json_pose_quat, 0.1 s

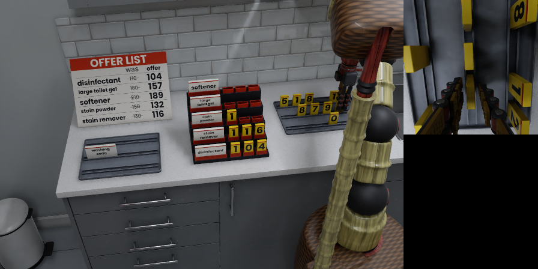R 565 -390 56, 1 0 -100, 94 -35 1, 26. Base. Camera -540 814 1142, 70 -33 -63, -45 -89 -3
{"arm": {"position": [0.565, -0.390, 0.056], "rotation": [0.003, 0.822, 0.570, 0.004], "gripper": 0.026}, "base": [0.000, 0.000, 0.000]}

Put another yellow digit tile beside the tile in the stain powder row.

{"arm": {"gripper": 0.000}}
